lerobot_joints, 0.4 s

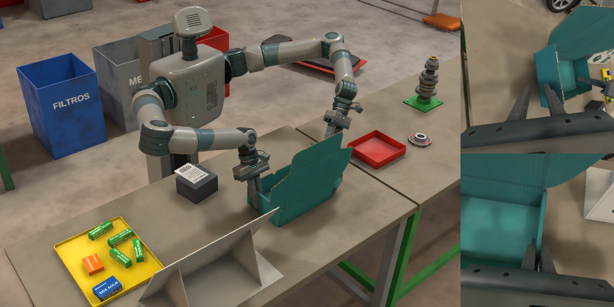R joints 107 36 -114 120 -106 72 -85, 597 -166 34, 34 -5 -94, -13 -99 1, 9. L joints 105 53 -108 104 117 -48 39, 640 179 104, 18 -58 -79, -10 -81 58, 38. Torso joints 573. Base. Camera 1547 -1243 1266, -58 57 -57, 70 71 -1
{"right_j1.pos": 107.2, "right_j2.pos": 35.6, "right_j3.pos": -113.9, "right_j4.pos": 120.5, "right_j5.pos": -105.9, "right_j6.pos": 72.2, "right_j7.pos": -84.9, "right_grip.pos": 7, "left_j1.pos": 105.5, "left_j2.pos": 52.5, "left_j3.pos": -108.3, "left_j4.pos": 103.9, "left_j5.pos": 116.7, "left_j6.pos": -48.5, "left_j7.pos": 38.6, "left_grip.pos": 30, "t1.pos": 572.7, "forward.pos": 0.0, "left.pos": 0.0, "turn_left.pos": 0.0}

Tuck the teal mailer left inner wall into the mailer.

{"right_j1.pos": 107.3, "right_j2.pos": 33.7, "right_j3.pos": -114.3, "right_j4.pos": 119.6, "right_j5.pos": -105.4, "right_j6.pos": 74.0, "right_j7.pos": -84.5, "right_grip.pos": 0, "left_j1.pos": 106.8, "left_j2.pos": 45.2, "left_j3.pos": -109.9, "left_j4.pos": 107.2, "left_j5.pos": 111.1, "left_j6.pos": -43.4, "left_j7.pos": 50.6, "left_grip.pos": 30, "t1.pos": 572.2, "forward.pos": 0.1, "left.pos": 0.1, "turn_left.pos": 0.0}
